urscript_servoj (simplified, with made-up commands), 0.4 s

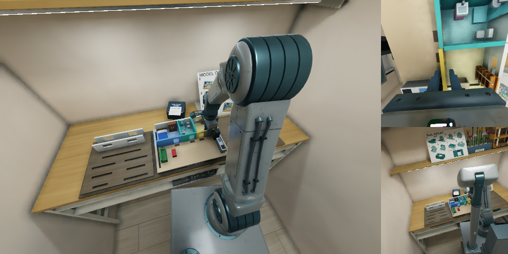R joints -8 14 -7 126 3 40 -102, 443 10 78, 0 0 -100, 98 18 0, 24. Torso joints 496. Base. Camera 1 143 644, 65 -6 -76, -9 -100 0
servoj([-0.1402, 0.2490, -0.1298, 2.1982, 0.0567, 0.6983, -1.7778])
rq_move(200)
set_torso([0.496])
set_base([0.000, 0.000, 0.0000])

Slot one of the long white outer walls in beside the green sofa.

servoj([-0.1488, 0.2080, -0.1289, 2.1790, 0.0457, 0.7573, -1.7592])
